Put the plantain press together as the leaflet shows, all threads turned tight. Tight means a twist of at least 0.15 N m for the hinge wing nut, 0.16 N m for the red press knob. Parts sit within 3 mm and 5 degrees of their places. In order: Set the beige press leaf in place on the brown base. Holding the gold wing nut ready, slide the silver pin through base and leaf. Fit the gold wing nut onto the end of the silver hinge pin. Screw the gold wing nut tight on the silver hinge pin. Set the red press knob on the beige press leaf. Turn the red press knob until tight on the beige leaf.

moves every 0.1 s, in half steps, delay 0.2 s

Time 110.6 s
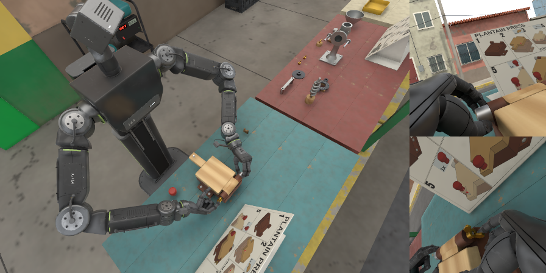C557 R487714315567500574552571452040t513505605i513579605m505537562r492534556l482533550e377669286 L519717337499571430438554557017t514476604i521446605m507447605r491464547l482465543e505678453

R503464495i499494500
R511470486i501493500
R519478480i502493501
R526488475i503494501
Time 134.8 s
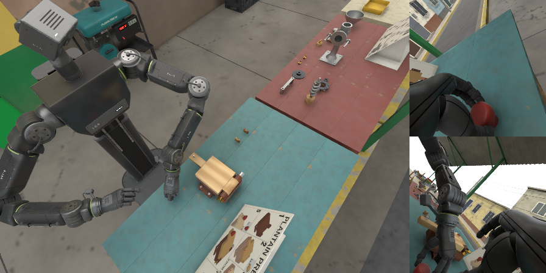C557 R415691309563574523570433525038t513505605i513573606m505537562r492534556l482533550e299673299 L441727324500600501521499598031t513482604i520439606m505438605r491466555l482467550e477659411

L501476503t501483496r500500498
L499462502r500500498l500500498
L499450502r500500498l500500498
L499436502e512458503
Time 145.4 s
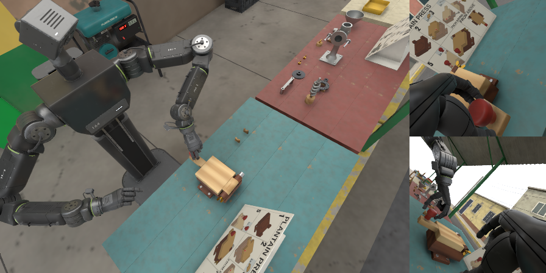C557 R415691310563574523570433525038t513505605i513573606m505537562r492534556l482533550e299673299 L467706361499600502442497581043t513488605i520433605m505433606r492467555l482467550e484639443

L504496502501352494500e442336279
L510492507504350491500e419358301
L510490507504350491500e407390333
L505492507505350494500e417432369
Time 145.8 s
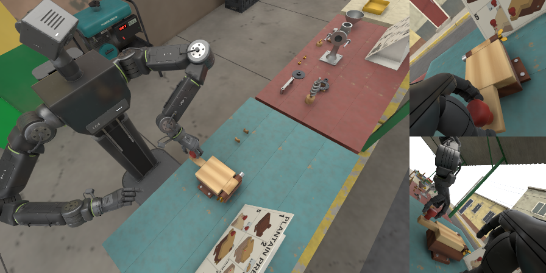C557 R415691309563574523570433525038t513505605i513573606m505537562r492534556l482533550e299672299 L466707360497600500403497526043t513488605i520433605m505433606r492467555l482467550e482624420

L503494504503352495500e430462397
L499494502501386498500
L497496501501430498500e474494463
hold
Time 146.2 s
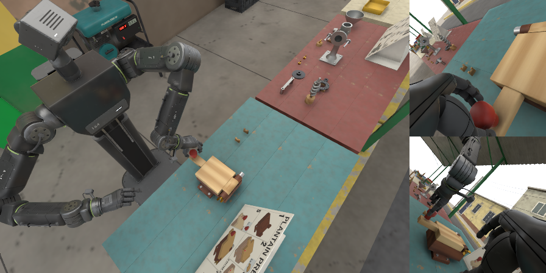C557 R415691309563574523570433525038t513505605i513573606m505537562r492534556l482533550e299672299 L467706360501600500420500440043t513488605i520433605m505433606r492467555l482467550e467610395

hold
hold
L499498502
hold
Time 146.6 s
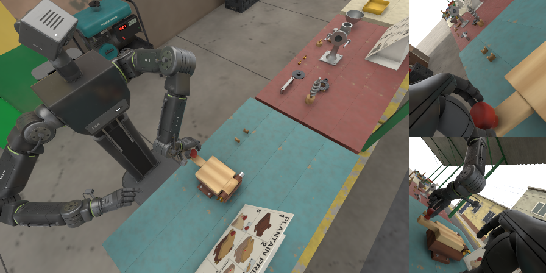C557 R415691309563574523570433525038t513505605i513573606m505537562r492534556l482533550e299672299 L467706360501600500434501425043t513488605i520433605m505433606r492467555l482467550e466610393

Lt500495500i500505500m500505500
L501500503500502500500t500490500i500510500m500511500
L501500503500504500500t500496499i499502500m500502499
L500500504500508500500t500499500i500501500m500502500
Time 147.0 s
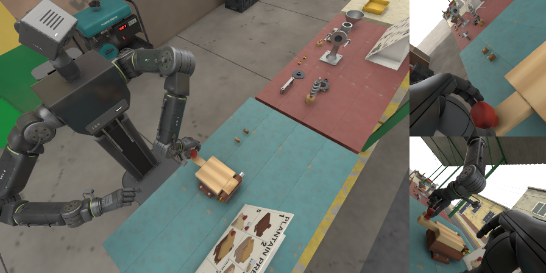C557 R415691309563574523570433525038t513505605i513573606m505537562r492534556l482533550e299672299 L467705360501600501434501425038t513486605i520436605m505435606r492467555l482467550e466610393

L500498504500512500500t500495499i499503499m500503499
L500498504500514500500t501487498i499508499m500508498r500500498l501500499
L501498503499520502500t501480495i499510498m500510497l501500498
L501498503499526502500t501480495i499510498m500509497r500500497
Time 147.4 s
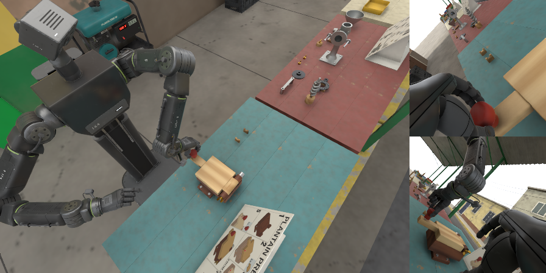C557 R415691309563574523570433525038t513505605i513573606m505537562r492534556l482533550e299672299 L467705360501600501431501428031t513483604i520440605m505440605r492467555l482467550e466609393

L501500503500544500500t501480495m500509497l500500498
L501500503500578500500r500500498l500500498e496476513
L499500502500610500500r500500498
L498500504502632501500r500500498l500500498e524480556
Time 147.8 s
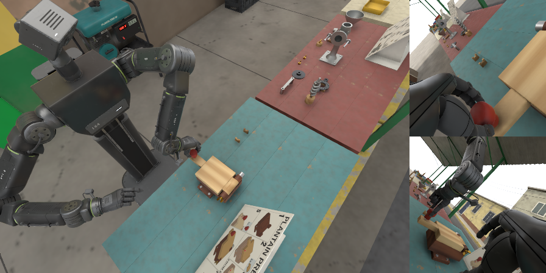C557 R415691309563574523570433525038t513505605i513573606m505537562r492534556l482533550e299672299 L467705360501600501420501440028t513482604i520441605m505441605r492467553l482467547e466608394

L496500503501642503500e560514600
L496500503501644503500r500500498l500499498e585550641
L496500503499646502500e589576674
L497500505497646501500e575592694
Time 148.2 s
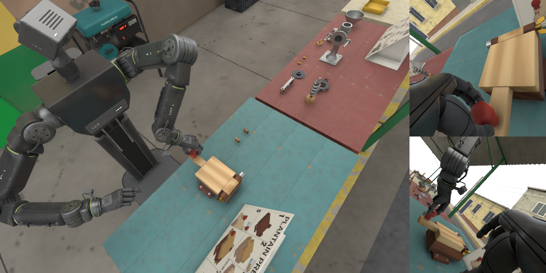C557 R415691309563574523570433525038t513505605i513573606m505537562r492534556l482533550e299672299 L467706360500600502400500506028t514481605i520441605m506441605r492467550l482467545e468605401

L499500506497644501500t500481494r500499498l500499499e553594694
L499500506497644501500e528584676
L501500507497638501500e509562638
L500500504497620501500e499530584
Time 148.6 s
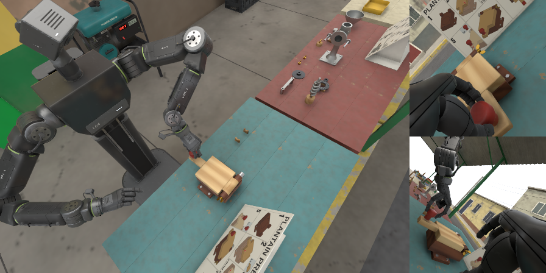C557 R415691309563574523570433525038t513505605i513573606m505537562r492534556l482533550e299672299 L467706360500600502434498575028t514481604i520440605m506440605r492466548l482465544e481617428

L500500504495600502500t500483495i499512497m499512496r499499499l500500499
L498500504496586503500e491450487
L501498503497576501500e492448471
L502498501500570500500e500488482
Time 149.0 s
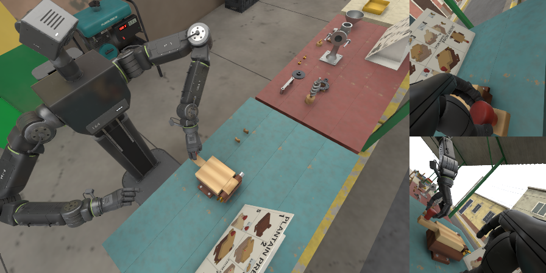C557 R415691309563574523570433525038t513505605i513573606m505537562r492534556l482533550e299672299 L467706360501600502494498600028t512480604i520439605m505440605r492465547l482465543e482623445

L502498501500566500500
L502498501499566502500e513578520
L501498503499574502500m500510497r500499500
L501498503499596502500
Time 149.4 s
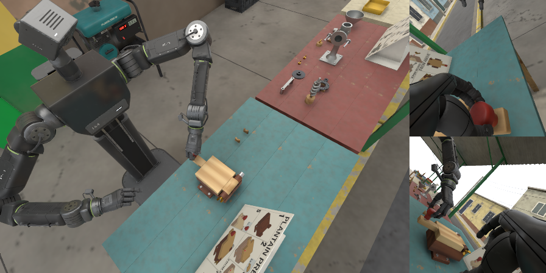C557 R415691309563574523570433525038t513505605i513573606m505537562r492534556l482533550e299672299 L467706360502600502532498595028t513481604i520441605m504441605r491465547l481465542e482620443

L499498502499618502500
L497498501498636504500e509548422
L496498500500644504500e505530393
L496498500499646502500e498512379
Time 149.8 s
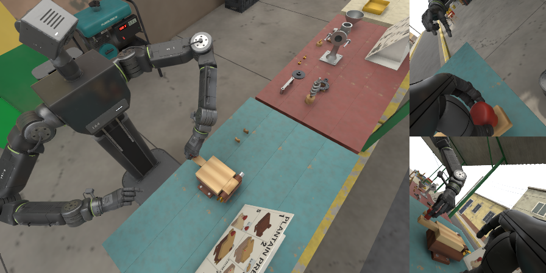C557 R415691310563574523570433525038t513505605i513573606m505537562r492534556l482533550e299672299 L467706361502600502575498566028t513481604i520441605m504441605r491464547l481465542e484632443

L496498500499646502500e489490370
L494500499500646500500e474450352
L496500500502634501500e455412345
L500498500503594499500t501480495i499509498m501508498
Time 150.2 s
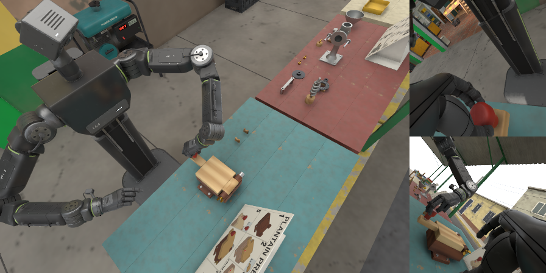C557 R415691309563574523570433525038t513505605i513573606m505537562r492534556l482533550e299672299 L467706360500600500599500484028t513482604i520442605m504442605r491464547l481465542e483634421

Le470448430
L503498504502520496500
hold
hold
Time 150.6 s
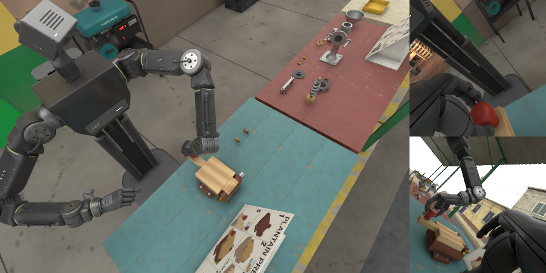C557 R415691309563574523570433525038t513505605i513573606m505537562r492534556l482533550e299672299 L466706360499600500585501447028t514482604i520442605m505442605r491464547l481465542e479625408

L503500504501498498500t500482495i499508498m500507497
L501498503501496498500t500492498i499504499m500503499
L501498503501492498500t500501500i500499500m500501500
L501498503498488499500m500499500
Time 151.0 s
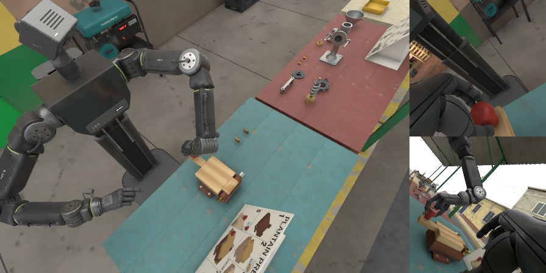C557 R415691309563574523570433525038t513505605i513573606m505537562r492534556l482533550e299672299 L467706360500600501584500446028t513482604i520441605m505441605r491464547l481465542e478623407

L501498503498480499500t500502500i500499500m500499500
L501498503498468499500t500502500i500498500m500498500
L498498504500434500500t500504500i500496500m500497500e522524560
L498498504500398500500t500504500i500494500m500493500r500500503l500501503e533544602
